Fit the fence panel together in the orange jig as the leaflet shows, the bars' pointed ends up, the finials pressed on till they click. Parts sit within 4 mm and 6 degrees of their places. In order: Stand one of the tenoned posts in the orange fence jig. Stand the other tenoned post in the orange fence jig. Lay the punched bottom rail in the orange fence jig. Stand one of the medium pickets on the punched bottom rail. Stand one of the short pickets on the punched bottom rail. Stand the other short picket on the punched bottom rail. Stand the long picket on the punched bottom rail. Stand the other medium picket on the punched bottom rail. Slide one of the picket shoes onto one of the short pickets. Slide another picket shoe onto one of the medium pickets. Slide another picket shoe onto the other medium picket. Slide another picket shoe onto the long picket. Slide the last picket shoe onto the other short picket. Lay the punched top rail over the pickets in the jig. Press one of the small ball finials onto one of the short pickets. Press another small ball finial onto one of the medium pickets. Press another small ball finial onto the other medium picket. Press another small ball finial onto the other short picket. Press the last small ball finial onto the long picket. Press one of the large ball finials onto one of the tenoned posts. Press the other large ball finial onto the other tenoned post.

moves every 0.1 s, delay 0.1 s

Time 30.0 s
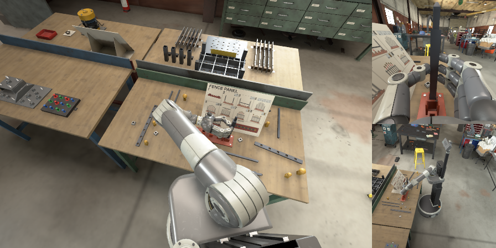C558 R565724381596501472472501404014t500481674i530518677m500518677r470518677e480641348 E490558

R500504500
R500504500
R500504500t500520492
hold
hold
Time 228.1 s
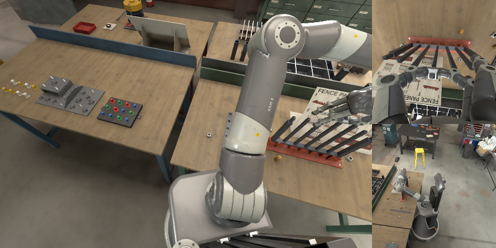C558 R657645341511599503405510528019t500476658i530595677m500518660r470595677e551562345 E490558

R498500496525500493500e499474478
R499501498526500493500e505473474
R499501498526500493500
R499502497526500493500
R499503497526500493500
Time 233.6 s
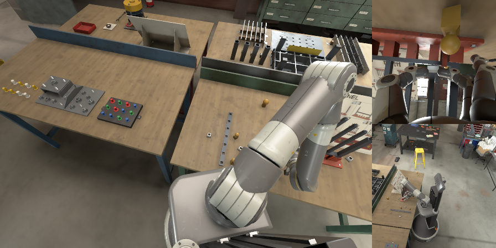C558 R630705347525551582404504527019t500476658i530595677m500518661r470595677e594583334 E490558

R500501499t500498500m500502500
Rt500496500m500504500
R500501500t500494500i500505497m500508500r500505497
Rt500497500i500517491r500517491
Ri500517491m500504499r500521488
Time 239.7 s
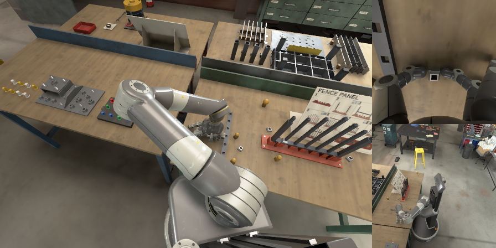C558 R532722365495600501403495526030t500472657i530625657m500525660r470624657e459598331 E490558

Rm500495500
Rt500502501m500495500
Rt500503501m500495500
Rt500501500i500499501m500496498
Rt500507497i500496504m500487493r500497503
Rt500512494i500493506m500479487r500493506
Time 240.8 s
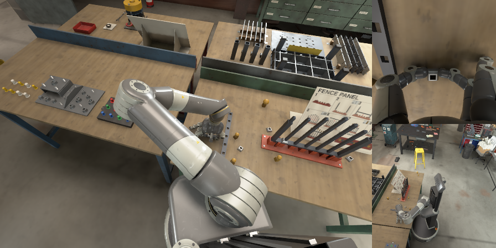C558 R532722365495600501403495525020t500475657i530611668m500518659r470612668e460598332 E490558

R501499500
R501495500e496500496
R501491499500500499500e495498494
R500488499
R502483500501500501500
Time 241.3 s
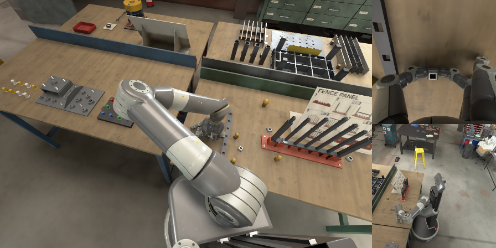C558 R532720365494600501403494525019t500476658i530605672m500518660r470606671e459597331 E490558

R507475500502500502500
R515466499502500503500e513477504
R523459499502500504500e516475507
R531455499503500503500e522472509
R536452499502501503500e526472511
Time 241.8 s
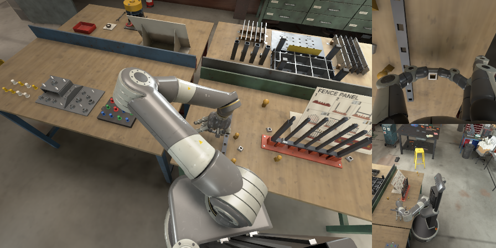C558 R538704364490599505404489525019t500476658i530604673m500518660r470606672e464586332 E490558

R539452498502501502500e528475511
R540454498502500502500e529477511
R542456497e531479512
R545457496501500501500e533480512
R546459495e535482511
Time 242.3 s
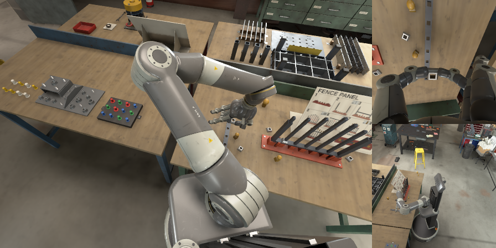C558 R559678363486599509404484525019t500476658i530604673m500518660r470606672e479572337 E490558

R547460494501500500500e536483510
R548462493e537484510
R549464493501500500500e539486509
R549465493501500499500
R550465492501500499500
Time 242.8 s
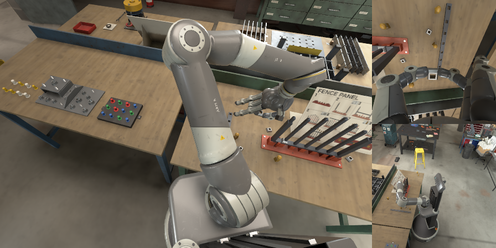C558 R585657360485598512405482524019t500476658i530604673m500518660r470606672e500563343 E490558

R550467491
R552469490e544490502
R552470490500500498500e544493501
R552471490e545494499
R554474488e547495497
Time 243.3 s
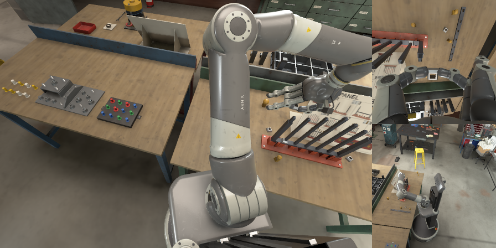C558 R613639354486598512404483524019t500476658i530604673m500518660r470606672e524556343 E490558

R556478487500501498500e549498496
R556483486499501497500e548503496
R555490485498501497500e548508496
R551498485497501497500e543513498
R544506487495501496500
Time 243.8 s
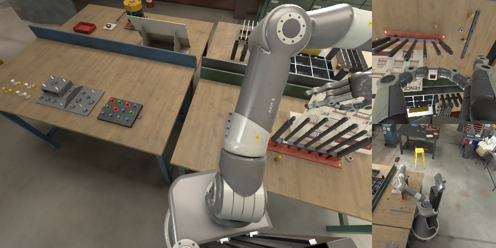C558 R643628347489599511404487525019t500476658i530604673m500518660r470606672e552556341 E490558

R530511491495502496500
R515514496495502496500
R506512499496501497500
R501506501
hold
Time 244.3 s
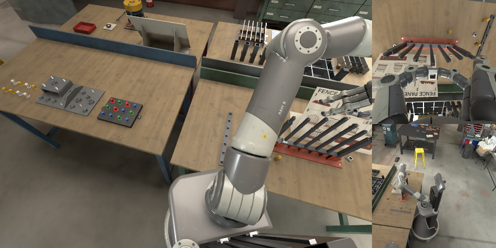C558 R658633342494600502404493528019t500476658i530604673m500518660r470606672e563564343 E490558

hold
R497506496497500498500t500516490m500477486r500502499
R495514493494500497500
R495521496495500497500
R498524498499501498500
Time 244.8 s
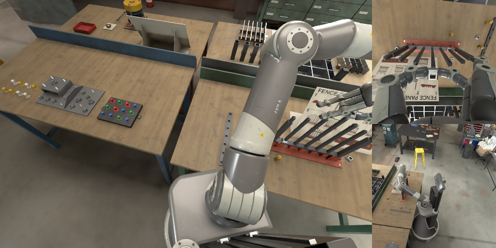C558 R657636341496600497404497528019t500476658i530604673m500518660r470607671e561567346 E490558

R500517498507500498500
R500508498515500496500
R499501496521500493500e492484492
R498500497524500492500e494481489
R499500498525500493500
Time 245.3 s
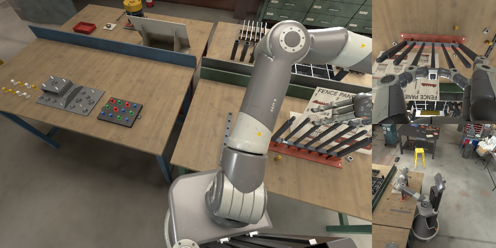C558 R657644340504599515404499528019t500476658i530604673m500518660r470608670e557566346 E490558

R500501497525500493500
R499501496525500493500
R499502497525500492500
R499502498525499492500e521484475
R499502498526499493500
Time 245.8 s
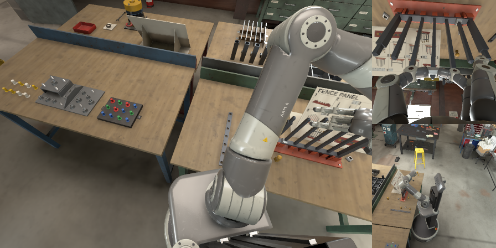C558 R657644339517579558404500528019t500476658i530604673m500518660r470608670e560554336 E490558

R500502498526500493500
R500502498526500493500
R499502498525499493500e541505472
R499502498524499493500
R499503499524499493500
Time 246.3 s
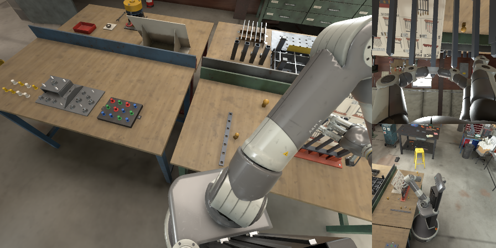C558 R656644339525541588404500528019t500476658i530604673m500518660r470608670e578550320 E490558

R500502499523499493500
R500500499510500497500e520509488
R500498500495500502500
R497489503490499503500
R499480501491499502500
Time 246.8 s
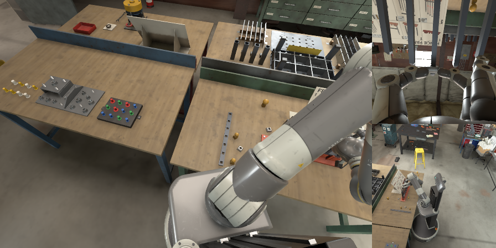C558 R656645339527518594404501528019t500476658i530604673m500518660r470608670e590554312 E490558

R504476498494500502500
R507476497496500502500
R518486492498501502500
R529498488
R528505490
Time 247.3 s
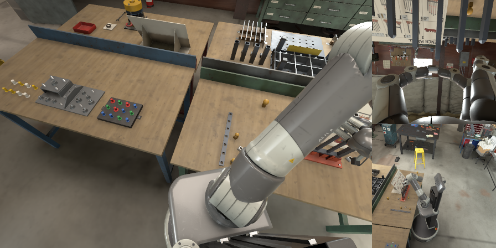C558 R661634337527529592404500528019t500476658i530604673m500518660r470608670e581547313 E490558

R520506495
R509503499500501500500
hold
hold
hold
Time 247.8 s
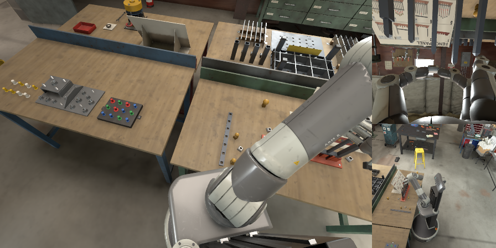C558 R669637335527529592404499528019t500476658i530604673m500518660r470608670e588552311 E490558

R500508501499500501500
R501517503498500501500e506512509
R501521503
R501521502499500500500
R502519499
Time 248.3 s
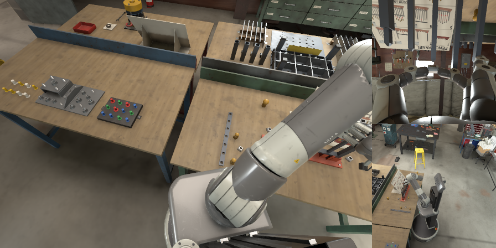C558 R669642335527531591404499528019t500476658i530604673m500518660r470608670e590555314 E490558

R504518498
R502520499
R500522500
R499528500
R498540501498500498500t500515492m500476485
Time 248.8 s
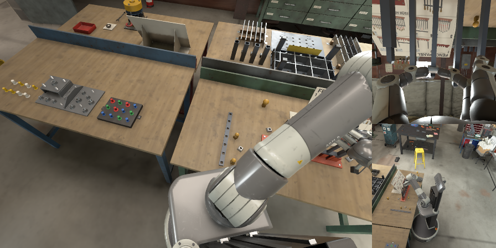C558 R671652335526531591404497529019t500476658i530604673m500518660r470612668e596562314 E490558

R496555502e517535512
R502502502500500500500
R503499504500502498500
hold
R502488501
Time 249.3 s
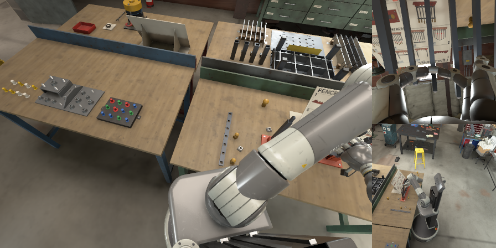C558 R671660335522530593406481529019t500477658i530604673m500519661r470612668e601566310 E490558

hold
hold
R500499499500500499500t500513493i500503498m500477486
Rt500514491m500475484
R501499500
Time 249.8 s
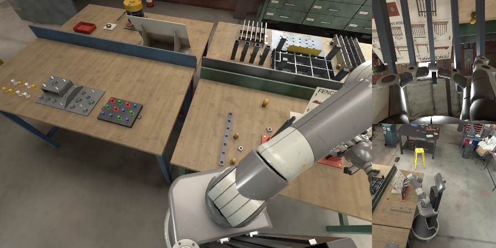C558 R672657336524530592406485530019t500476658i530604673m500519661r470608670e600565311 E490558

R500497499499500498500
R500495499499500497500
R499494499499500497500
R499493499499500498500
R499494499499500498500
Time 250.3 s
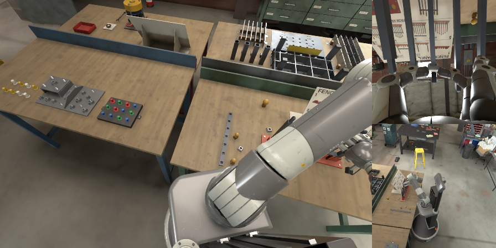C558 R671656335525530592405488530019t500476658i530604673m500519661r470607671e599564312 E490558

R499495499498499497500
R499495500498499497500
R499494500499500497500
R498494499499500497500
R499494499499500497500
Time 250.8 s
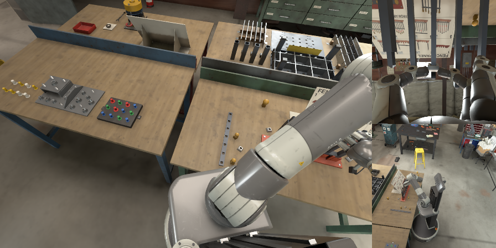C558 R671653335526531591405494529019t500476658i530604673m500518661r470607671e596561313 E490558

R499494500499499498500
R499494500499499498500
R499494499499500497500
R499494499499500497500
R499496500
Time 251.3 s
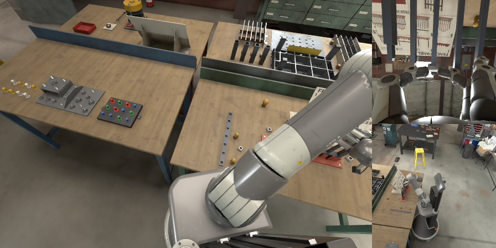C558 R671650335527532591404500529019t500476658i530604673m500518661r470607671e594559314 E490558

hold
hold
hold
hold
Rt500512492m500479487
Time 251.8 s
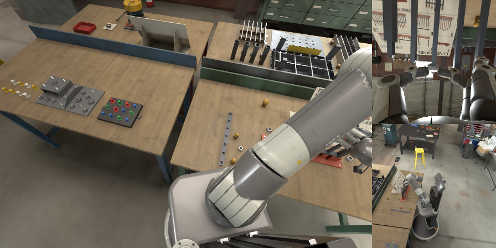C558 R670649335527532591404501529019t500476658i530604673m500518661r470607671e593559314 E490558

Rt500510494m500482489
Rt500509495m500484491
Rt500508495m500486492
hold
Rt500507495m500487492
Rm500487493
Rt500512493i500505497m500481489r500501499
Rt500515492i500504497m500477486
Rt500517491m500475485r500499500
Rt500518491r500497502
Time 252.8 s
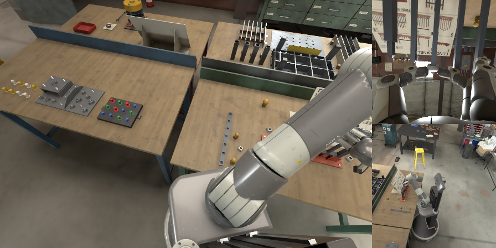C558 R670649335527532591404501529019t500476658i530605672m500518660r470608670e593559314 E490558

Rm500474485r500495503
Rm500474484r500495503
Rt500517490i500505497r500497501
Rt500514492m500478487r500498501
Rt500512493m500482490r500497501
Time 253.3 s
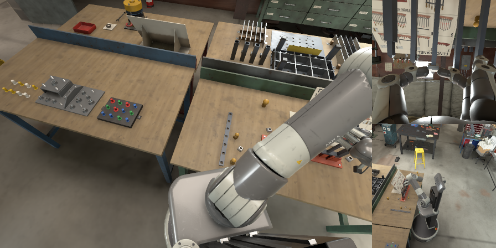C558 R670649335527532591404501529018t500476659i530604673m500518661r470602673e593559314 E490558

Rt500510494m500484492r500496502
Rt500509495m500486493
Rt500508496m500488494r500496501
Rt500507496m500489494r500497501
Rr500497501
Rt500511494i500502498m500483491r500502499
Rt500516490m500476485
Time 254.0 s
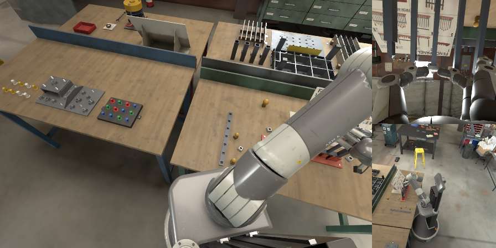C558 R670649335527532591404501529018t500476659i530608671m500518661r470596676e593559314 E490558

Rt500517490i500501499m500474484r500501499
Rt500518489m500473483r500499500
Rr500498501
hold
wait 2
R500501500502500499500
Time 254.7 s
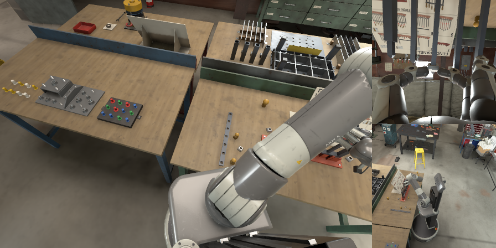C558 R670649335527532591404501529018t500476659i530604673m500518661r470595676e593559314 E490558

R500501500504501499500
R501501499504501499500
R501501500504500499500
R500501500504500500500
R501502500503501500500
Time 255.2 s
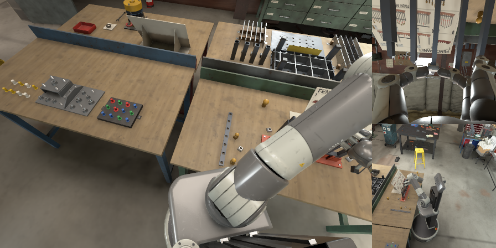C558 R671649335529525592404501529018t500476659i530604673m500518661r470595676e596560311 E490558

R500504500
R499505500
R500505500
R500506500e504506503
R500506500e504506503
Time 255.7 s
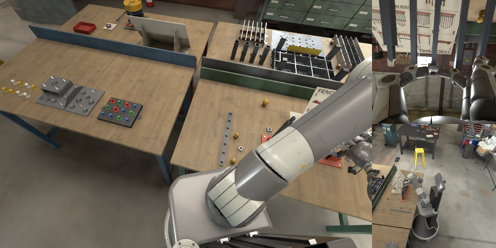C558 R671652335529523593405500530018t500476659i530604673m500518661r470595676e598561310 E490558

R500505500e504505501
R500505500
R500505500
R500505500
R500504500
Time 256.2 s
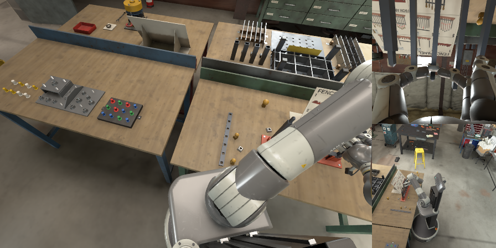C558 R671655335529524593405500530018t500476659i530604673m500518661r470595676e600564311 E490558

hold
hold
hold
R500507500
R499516500
R499527500
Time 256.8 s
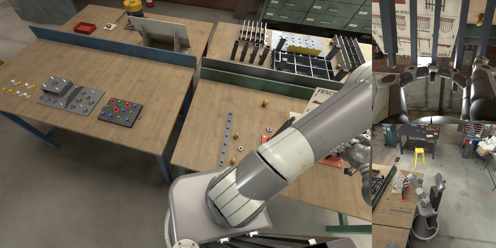C558 R671657335529523593405500530018t500476659i530604673m500518661r470595676e601566311 E490558

R499535500
R499541500
R500545500
R500547500e518539500
R500545499500500500500e516539500
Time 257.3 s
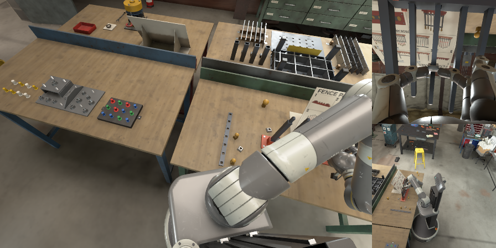C558 R671677335529523593405500530018t500476659i530604673m500518661r470595676e610580311 E490558

R501539499e512533499
R501532499e509528499
R501523499
R502516500
R502508499
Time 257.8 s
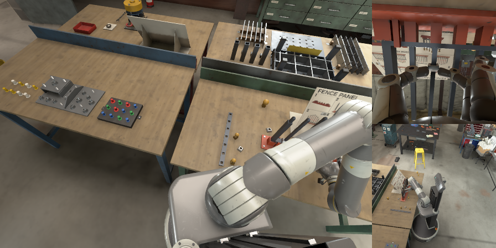C558 R670697335528523593404500529018t500477659i530604673m500518661r470595676e616597310 E490558

hold
hold
R503500500t500514492i500505497m500479489
R503501499t500505498i500501499m500492497
R502501499t500499500i500499500m500501500
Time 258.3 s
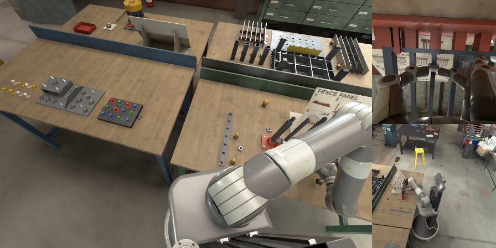C558 R671699335528523593404499529018t500477659i530605673m500519661r470595676e617599310 E490558

R502501500t500497500i500498501m500502500
Rt500495500m500503499
Rt500494500m500504499
Ri500504497m500506499r500514493
Rt500498499i500512491r500520489
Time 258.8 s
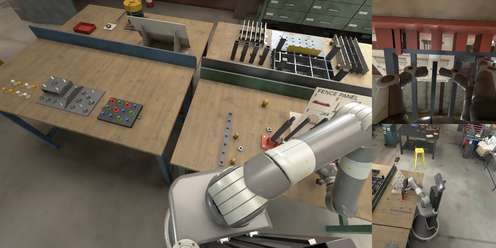C558 R671699335529523593404499530025t500474659i530607671m500522661r470595676e617599310 E490558

Rm500502499r500520488
R498498499500501500500t500497500i500516487m500504500
R494495493501503503500t500497500i500509492m500503500r500518487
R493491486502505507500i500505495r500520486
R493489479503508512500i500501499r500521485
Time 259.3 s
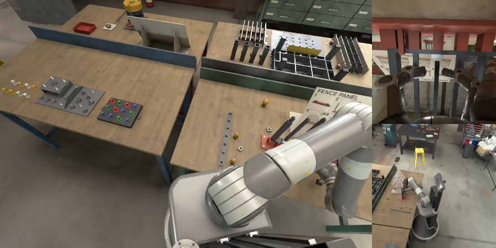C558 R671699333532523592406497533034t500470658i530623658m500528660r470604672e617598309 E490558

R495488474505511516500r500523481
R503486470506514519500r500513488
R512486469506515521500r500503497
R520486471506516521500r500501499
R520488477505513518500r500497503
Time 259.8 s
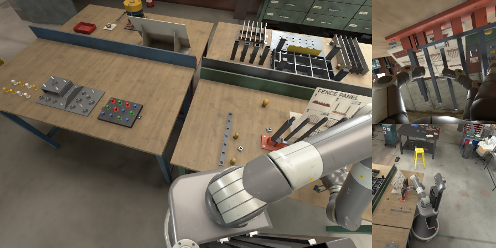C558 R672693319544527585422466552037t500469658i530625657m500529660r470628654e617587301 E490558

R512493488503507509500
R504498497501502502500
hold
hold
R511496491502507510500
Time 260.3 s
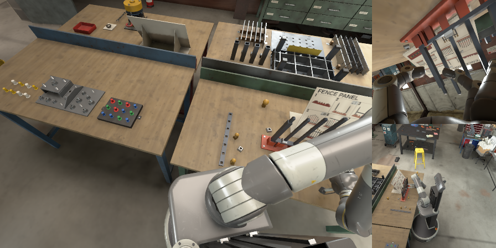C558 R678689312550530581436451558037t500469658i530625657m500529660r470625657e617582297 E490558

R522492483506514520500e494487500
R523491482507516522500
R518494486506517522500
R510495489506517521500
R501498491506517520500
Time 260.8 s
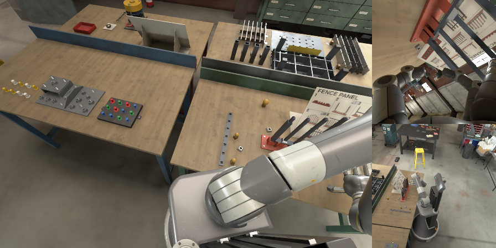C558 R687686305557540572469429564037t500469658i530625657m500529660r470625657e614576297 E490558

R494501494506518520500
R489502497506518520500
R484503500506518520500
R480505500506518520500
R476506503505518520500
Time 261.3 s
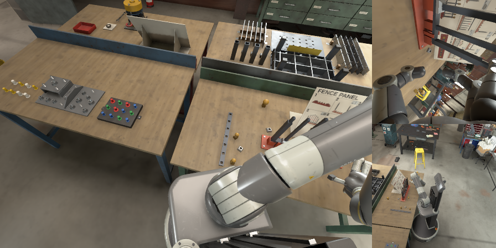C558 R684687302560555558520419555037t500469658i530625657m500529660r470625657e606566300 E490558

R473507505505519520500
R469507507504519519500e478481512
R465508507504519519500e477481512
R462509509503520519500
R459509511503520519500
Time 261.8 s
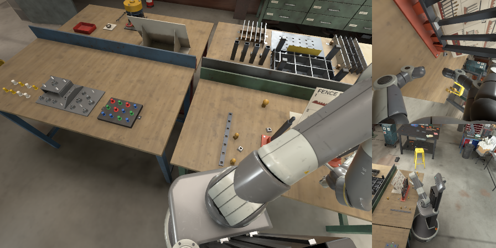C558 R668692304555571543565431531037t500469658i530625657m500529660r470625657e595555305 E490558

R455508513502520518500
R452509515501521518500
R448510517500521518500
R445510519500521517500
R444509522499521516500
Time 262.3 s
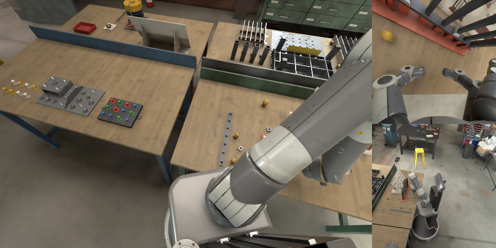C558 R642697311542587527590457496037t500469658i530625657m500529660r470625657e581545308 E490558

R443509524498520515500
R443509526497518513500
R443509528496517512500
R443509530496516512500
R444509530496515511500
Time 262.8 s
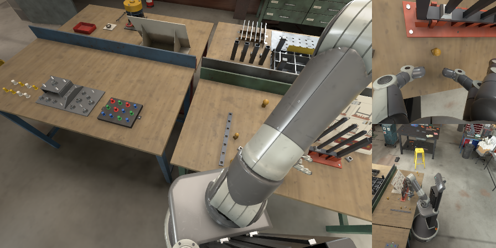C558 R610702324525596510590480461037t500469658i530625657m500529660r470625657e567540315 E490558

R446510530496515510500
R447511530496514510500
R453513526497512509500
R462514521498510507500
R476515514499507505500
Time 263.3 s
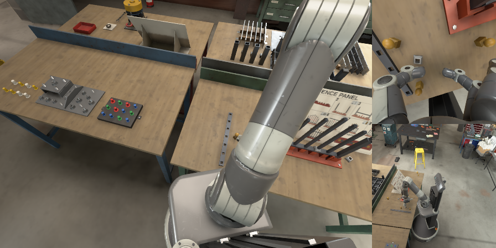C558 R581708339509600498578492438037t500469658i530625657m500529660r470625657e557543325 E490558

R488514508499503503500
R496509504
hold
hold
hold
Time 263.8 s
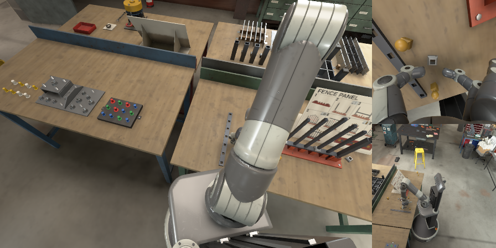C558 R573714343504600496574494433037t500469658i530625657m500529660r470625657e557548331 E490558

hold
hold
R500505500
R500511500500501500500
R500516501
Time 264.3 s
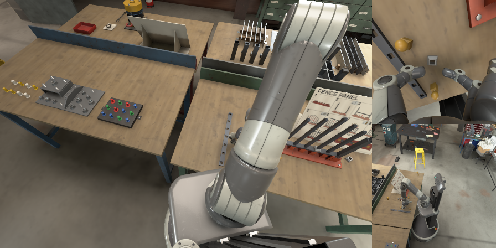C558 R574715343504600496574494433037t500469658i530625657m500529660r470625657e558549331 E490558

R500517501501500500500
R500515500
R500511500
R500506501
hold
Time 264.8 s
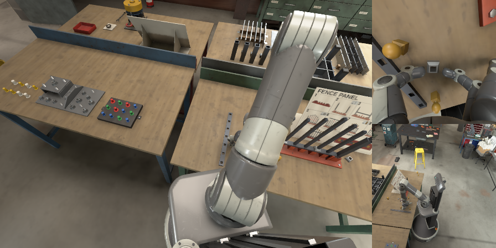C558 R574723343504600497574495433036t500469657i530625657m500529660r470625657e561555337 E490558

hold
Rt500503502m500495500
Rt500504501
Rm500495500
Rt500503501m500495500
